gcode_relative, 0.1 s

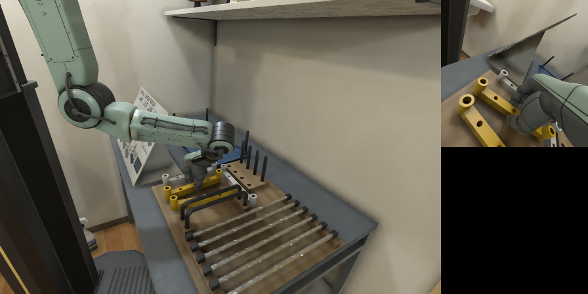R 377 64 40, 0 0 -100, -44 90 0, 15, tips 20 40 148, 31 74 150, 8 74 149, -13 48 75. Base. Camera 365 -568 524, 13 88 -46, 99 -12 5

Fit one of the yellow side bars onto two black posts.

G91 G1 X-0.1 Y1.2 Z11.8 A-0.7 B-1.0 C0.0 S0.3
M100 (thumb) -0.6 0.0 1.0
M100 (ring) 0.0 0.5 -1.7
